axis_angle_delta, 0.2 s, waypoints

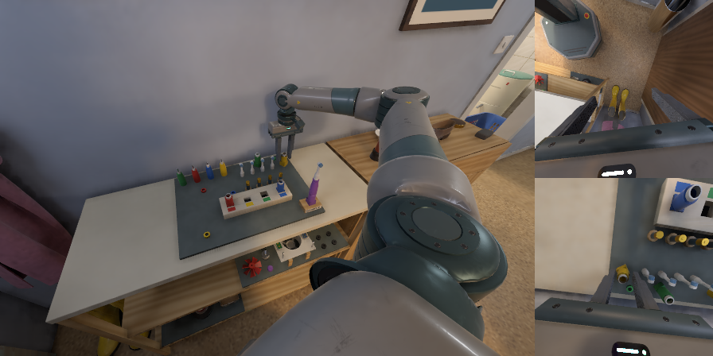R 560 -590 56, 0 0 -100, 40 92 0, 40. L 471 479 257, 0 0 -100, 0 100 0, 128. Base. Head -44 44. Camera 113 -58 599, 51 -50 -70, -70 -72 0

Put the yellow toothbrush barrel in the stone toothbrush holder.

right position: 0.0 0.0 -0.9; rotation: 0.12 -0.99 -0.08 0.1
left position: 0.0 0.0 0.0; rotation: -0.28 -0.96 0.06 0.1
base: 0.0 0.0 0.0
